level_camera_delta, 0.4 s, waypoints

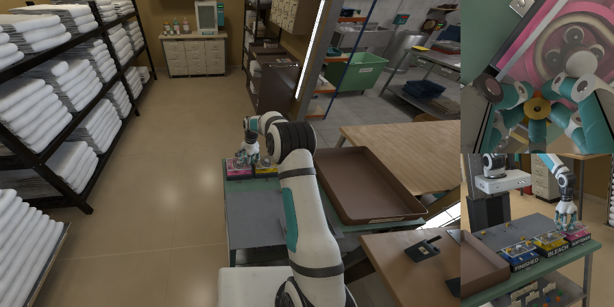R 103 730 690, 0 100 0, 14 0 99, 24, tips 0 -20 147, 20 -7 146, 12 16 147, -12 17 147, -20 -6 146. Base. Camera 1673, 0 70 72, 100 0 0

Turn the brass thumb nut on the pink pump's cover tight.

R500500500500563501491t500505498i494502499m496494498r503494498l506501499 B500500500
